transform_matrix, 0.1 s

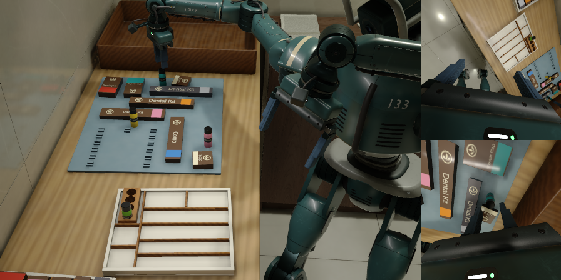R 13 -749 101, 0 0 -100, -42 -91 0, 38. L 420 -47 349, 24 -21 -95, -18 -97 17, 110. Base. Camera 1110 297 956, -62 -48 -62, -61 80 0
right matrix: 0.908 -0.418 -0.004 0.013 -0.418 -0.908 0.001 -0.749 -0.004 0.000 -1.000 0.101; gripper: 0.038
left matrix: 0.953 -0.184 0.241 0.420 -0.133 -0.968 -0.214 -0.047 0.273 0.172 -0.947 0.349; gripper: 0.110
base: 0.000 0.000 0.000

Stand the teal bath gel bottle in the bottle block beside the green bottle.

right matrix: 0.908 -0.418 -0.005 0.014 -0.418 -0.908 0.000 -0.749 -0.005 0.002 -1.000 0.098
